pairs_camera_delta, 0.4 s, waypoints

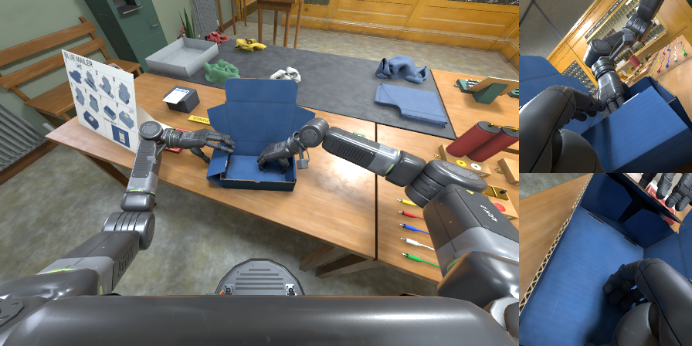R 51 -11 658, 1 57 82, -97 -18 13, 60, tips 16 10 124, 20 89 125, 5 82 125, -13 82 122, -27 84 109. L -141 -60 616, 68 45 58, -74 35 58, 96, tips 15 12 123, 21 -104 125, 4 -106 126, -12 -106 121, -28 -104 102. Base. Head 0 53. Camera 550, 0 -57 -82

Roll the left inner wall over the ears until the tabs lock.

R: position x=+3 y=+8 z=+8 rotation rx=-0.7 ry=+1.2 rz=-0.8 grip=-24 thumb thumb_x=+0 thumb_y=+16 thumb_z=-1 index index_x=+1 index_y=-11 index_z=+0 middle middle_x=+0 middle_y=-3 middle_z=+0 ring ring_x=+0 ring_y=+0 ring_z=+0 | L: position x=+13 y=-9 z=-11 rotation rx=+0.0 ry=+2.1 rz=-1.5 thumb thumb_x=+0 thumb_y=+0 thumb_z=+0 index index_x=+0 index_y=-2 index_z=+0 middle middle_x=+0 middle_y=+0 middle_z=+0 ring ring_x=+0 ring_y=+0 ring_z=+0 little little_x=+0 little_y=+0 little_z=+0 | base forward=+0 left=+0 turn_left=+0.0 | head pan=+0.1 tilt=-0.1
